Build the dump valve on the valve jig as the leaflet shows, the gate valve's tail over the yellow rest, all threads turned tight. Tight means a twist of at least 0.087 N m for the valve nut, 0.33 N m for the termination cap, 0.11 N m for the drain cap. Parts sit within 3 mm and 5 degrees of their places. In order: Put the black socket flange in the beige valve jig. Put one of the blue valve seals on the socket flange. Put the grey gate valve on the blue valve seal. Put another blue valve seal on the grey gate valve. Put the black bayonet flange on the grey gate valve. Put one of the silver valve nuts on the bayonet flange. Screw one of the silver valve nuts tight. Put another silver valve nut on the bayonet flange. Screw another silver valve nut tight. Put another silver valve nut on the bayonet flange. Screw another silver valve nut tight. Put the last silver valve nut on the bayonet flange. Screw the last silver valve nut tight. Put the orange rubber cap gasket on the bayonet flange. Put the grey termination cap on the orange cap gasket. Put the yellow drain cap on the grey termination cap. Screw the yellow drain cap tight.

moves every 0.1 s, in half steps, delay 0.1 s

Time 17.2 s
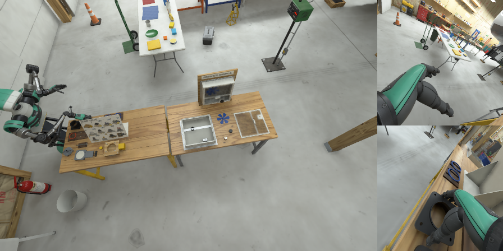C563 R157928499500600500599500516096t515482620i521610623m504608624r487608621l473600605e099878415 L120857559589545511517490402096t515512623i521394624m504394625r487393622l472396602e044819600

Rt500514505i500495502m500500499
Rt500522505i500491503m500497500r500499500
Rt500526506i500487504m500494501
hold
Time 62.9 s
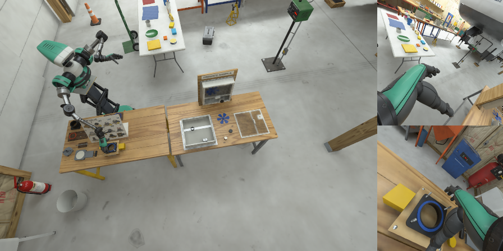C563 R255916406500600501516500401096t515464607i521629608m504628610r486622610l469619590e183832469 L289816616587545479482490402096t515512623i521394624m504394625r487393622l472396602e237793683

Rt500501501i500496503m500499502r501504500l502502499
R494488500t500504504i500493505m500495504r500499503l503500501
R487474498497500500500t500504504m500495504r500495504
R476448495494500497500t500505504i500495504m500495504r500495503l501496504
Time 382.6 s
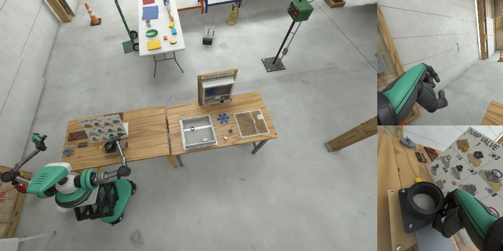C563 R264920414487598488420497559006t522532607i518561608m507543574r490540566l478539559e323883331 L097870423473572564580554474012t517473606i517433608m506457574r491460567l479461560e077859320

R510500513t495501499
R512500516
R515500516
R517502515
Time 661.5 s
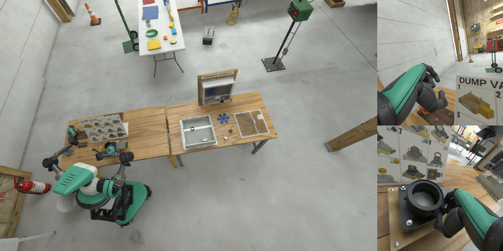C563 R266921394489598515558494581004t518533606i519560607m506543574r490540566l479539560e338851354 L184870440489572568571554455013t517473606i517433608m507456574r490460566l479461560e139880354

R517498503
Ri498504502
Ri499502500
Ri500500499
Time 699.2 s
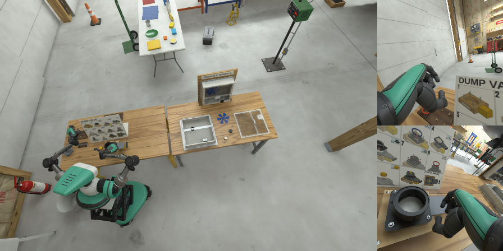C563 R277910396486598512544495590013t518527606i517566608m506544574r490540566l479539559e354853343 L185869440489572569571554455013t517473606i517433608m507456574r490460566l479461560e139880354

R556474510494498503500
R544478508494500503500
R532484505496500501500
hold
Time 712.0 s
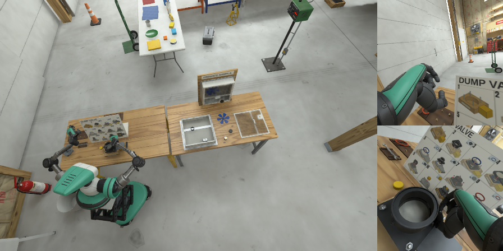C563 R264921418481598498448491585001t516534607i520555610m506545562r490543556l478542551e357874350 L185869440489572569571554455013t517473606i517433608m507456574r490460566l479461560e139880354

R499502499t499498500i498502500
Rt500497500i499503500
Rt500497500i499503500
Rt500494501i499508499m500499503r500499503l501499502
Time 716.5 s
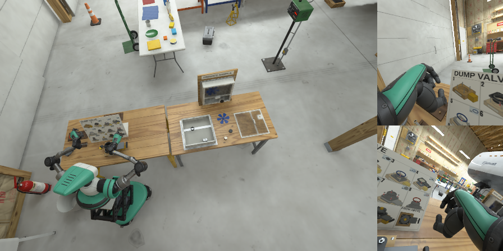C563 R292889422495583556526447581008t518531606i518564608m506544574r491541566l479539560e366867337 L196873431495571570575549456007t517469606i518437608m507457574r490460566l479461560e142881357

R549492508514552517500 L568524447499498484500
R545498507511542517500e491502517 L556520452498498486500e523402495
R549498508511542520500e491504511 L564524448493500487500e534396495
R561500509512542524500e497508506 L581530437483500488500e561396506
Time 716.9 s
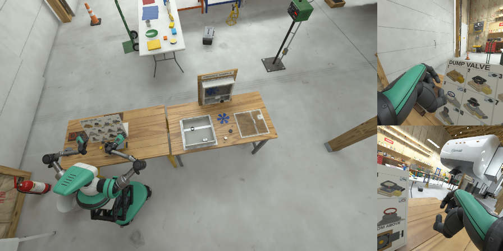C563 R303887424506577564560446559008t518531606i518564608m506544574r491541566l479539560e363866341 L211879420502571571581540458007t517469606i518437608m507457574r490460566l479461560e147868359

R561504509514538523500e504512499 L595544429472500491500e582412519
R552500508510526516500 L599550430460502496500e593424519
R532500505505514509500 L595562434450502500500e597430512
R513500502 L586578440445502503500e599436505
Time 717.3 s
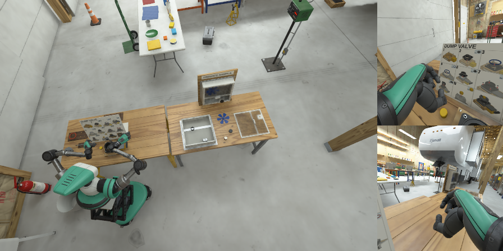C563 R315887426510573568578452539008t518531606i518564608m506544574r491541566l479539560e363868341 L230889405506584555582527450007t517469606i518437608m507457574r490460566l479461560e162849362

R503498500 L573586449449500504500e596446500
L556586460459500503500e582470505
L540576473469500502500e559500516
L526556484482500501500e535512519
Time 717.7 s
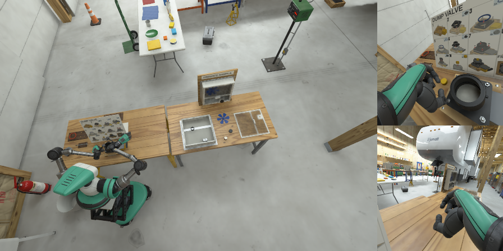C563 R316887426511572568579452538008t518531606i518564608m506544574r491541566l479539560e364869340 L244907394503597525582512444007t517469606i518437608m507457574r490460566l479461560e182838363

L512534492492500500500
L504512496
hold
hold
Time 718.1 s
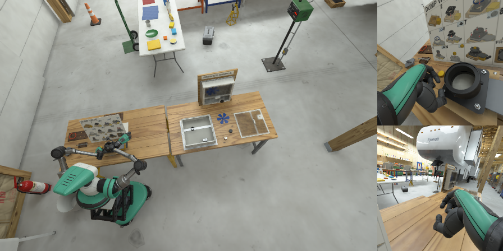C563 R315887426511572568579452538008t518531606i518564608m506544574r491541566l479539560e364868340 L247914392503598520582509444007t517469606i518437608m507457574r490460566l479461560e188840366

L500500500
L500502500
L500506500
L499510499499502499500
L500514497
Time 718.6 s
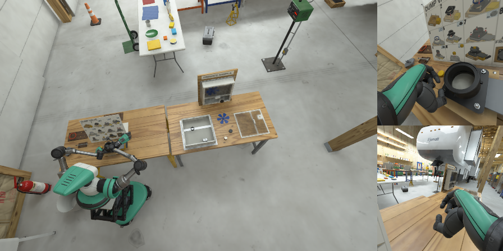C563 R315887426511572568579452538008t518531606i518564608m506544574r491541566l479539560e364868340 L247914392503598520582509444007t517469606i518437608m507457574r490460566l479461560e188841366

L500516497
L500516500499502501500
L500512500
L500510500500500500500
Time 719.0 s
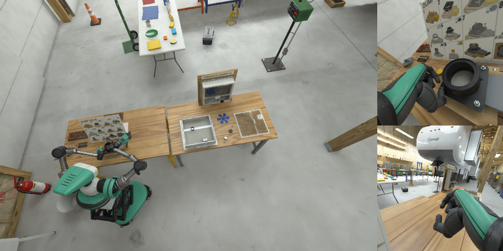C563 R316887426511572568579452538008t518531606i518564608m506544574r491541566l479539560e364868340 L247918392503598518581508442007t517469606i518437608m507457574r490460566l479461560e188842367

L500510500
L500510500
L500508500
L500506500
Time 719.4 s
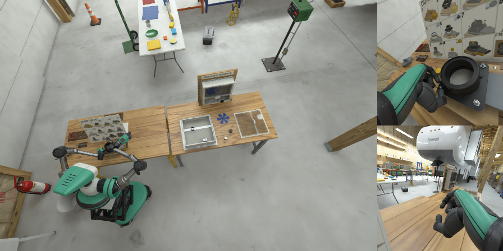C563 R316887426511572568579452538008t518531606i518564608m506544574r491541566l479539560e364868340 L247920392503598518581508442007t517469606i518437608m507457574r490460566l479461560e188843368

L499504499
hold
hold
L501500499
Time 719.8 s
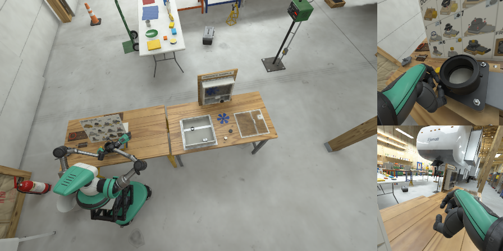C563 R316887426511572568579452538008t518531606i518564608m506544574r491541566l479539560e364868340 L247921392503598518581508442007t517469606i518437608m507457574r490460566l479461560e188843368

hold
L500500500t500495500i500505500
L499498501501500501500
hold
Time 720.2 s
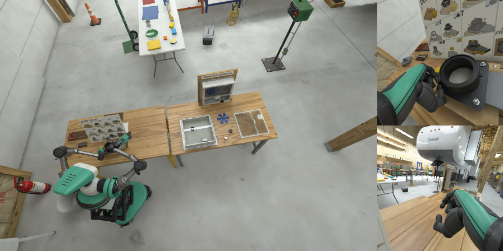C563 R316887426511572568579452538008t518531606i518564608m506544574r491540566l479539560e364868340 L247921392503598519581508442002t517466606i518440608m507457574r490460566l478461560e189843368

Li501505500
Lt500504500i500505500
Lt500504500
Lt500502500i500501500
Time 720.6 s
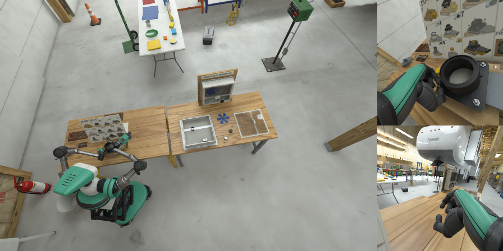C563 R316887426511572568579452538008t518531606i518564608m506544574r491541566l479539560e364868340 L247921392503598519581509442001t517466606i518444608m507457574r490460566l479461560e189843368

Lt501496499i501503498r500500499l500500499
Lt501489495i502508494m500500497r500500497l500500497
Lt502484492i503514491l501500497
Lt502485492i503515490m500500497r500500497
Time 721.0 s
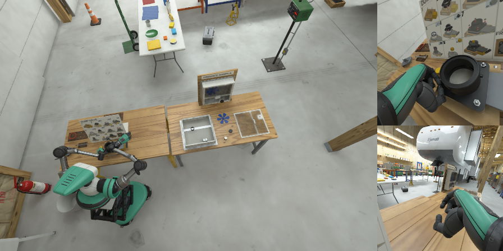C563 R315887426511572568579452538008t518531606i518564608m506544574r491541566l479539560e364868340 L247921392503598519581509442000t518465606i519444608m507457572r490460564l479461557e189843368

Lt502484491i503516489m500500497r500500497l501499498
Lm500500497l501500498
Lm500500497r500500497l500500498
Lm500500497r500500497l500500498
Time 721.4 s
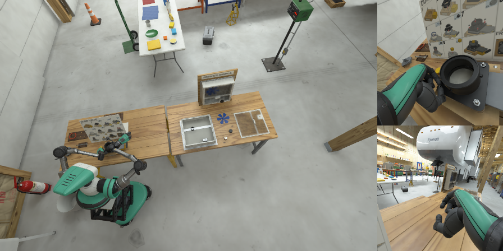C563 R315887426511572568579452538008t518531606i518564608m506544574r491541566l479539560e364868340 L247921392503598519581509442000t518465606i519444608m507456568r490460561l479460555e189843368

hold
Lm500500497r500499497l500499498
L500500500501506499500
L500500500500516500500
L500500500500524500500m500499498r499499499l500499499
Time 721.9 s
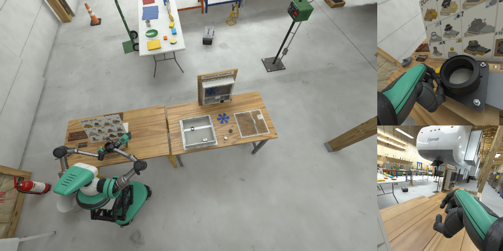C563 R316887426510572568579452538008t518531606i518564608m506544574r491541566l479539560e364868340 L247921392504598519580509440000t518465606i519444608m507456565r491459557l479460552e187843368

L500502500500526500500
L500502500500528500500e475494491
L500502500500528500500r500499499l500499499
L501502501500528500500
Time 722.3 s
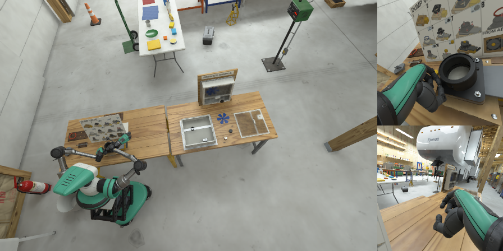C563 R315887426510572568579452538008t518531606i518564608m506544574r491541566l479539560e364868340 L247921392507598518567509426000t519465606i519444608m507455563r490459557l478459552e182842366

L501502501500528500500
L501502501500524500500
hold
hold
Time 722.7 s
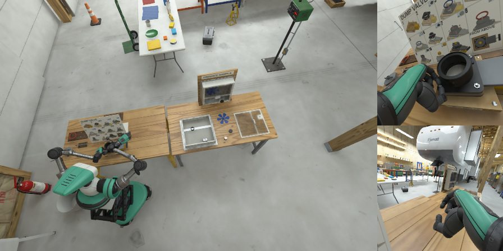C563 R315887426511572568579452538008t518531606i518564608m506544574r491541566l479539560e364868340 L247921392510598517554509416000t520465606i519444608m507455563r490458556l478458551e177843365

L501500501
hold
R500500500 Lt498484490i504517489r500499500
hold
L500500500
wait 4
Lt499491496i502509495
L503502500t500499500i500501500
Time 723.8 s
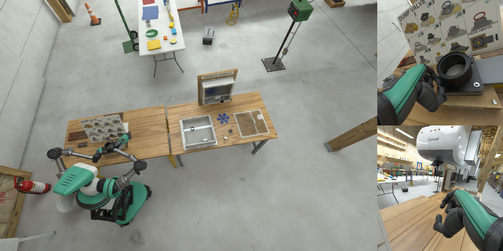C563 R315887426511572568579452538008t518531606i518564608m506544574r491541566l479539560e364868340 L247920392511598517553509415000t520465606i519444608m507455563r490457556l478458551e177843365

Lt500501500i500499500
Lt500502500i499498500
Lt500503500i499497500
Lt500504500i499497500
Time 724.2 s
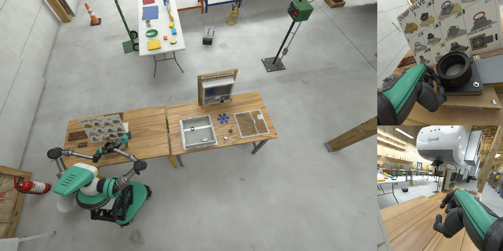C563 R315887426511572568579452538008t518531606i518564608m506544574r491541566l479539560e364868340 L247921393511598517553509415002t520466606i518443609m507455563r490457556l478458551e177843365

Lt499505500i499494499m500501504r500501503l501502503
Lt498503500m500502507r500502506l501501504
Lt498501500m500501509r500503507l501501504
Lt498499500i500499500r500501506l501501505
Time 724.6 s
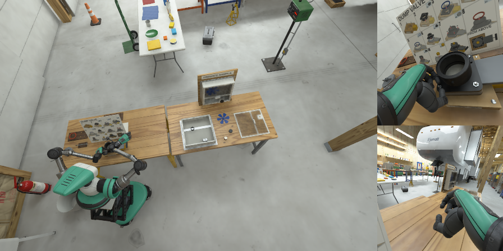C563 R315887426511572568579452538009t518531606i518564608m506544574r491540566l479539560e364868340 L247921392511598517552509415008t519470606i518438608m507457566r490458559l478459553e177843365

Lm499499504r500500504
Lm499499503l501501504
hold
Lm500500501
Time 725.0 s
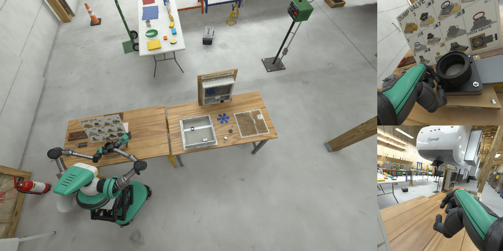C563 R315887426511572568579452538009t518531606i518564608m506544574r491540566l479539560e364868340 L247921392511598517552509415008t518469606i518436608m506456573r491459565l479460559e177843365

Lr499500501
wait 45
L500492500
L499484499
L490476504500502500500
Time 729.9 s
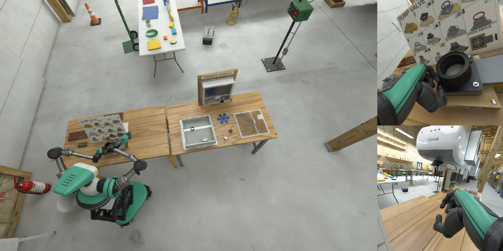C563 R315887426511572568579452538008t518531606i518564608m506544574r491541566l479539560e364868340 L247920393511598517552509415008t518469606i518436608m506457574r490460566l479460560e176843365

L477470511500504500500
L457470524499512499500
L440474538497522500500
L425482552497536500500
